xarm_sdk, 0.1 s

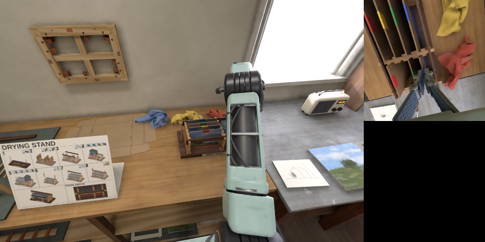R 650 -246 160, 1 0 -100, 100 -2 1, 3. Base. Camera 3 123 746, 74 -11 -67, -15 -99 0
arm.set_servo_cartesian([650.1, -246.2, 159.7, 179.7, 0.1, 89.0])
arm.set_gripper_position(17)
base.move(0.0, 0.0, 0.0)

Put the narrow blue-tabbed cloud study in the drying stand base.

arm.set_servo_cartesian([650.1, -246.2, 159.9, 179.7, 0.1, 89.0])
arm.set_gripper_position(108)
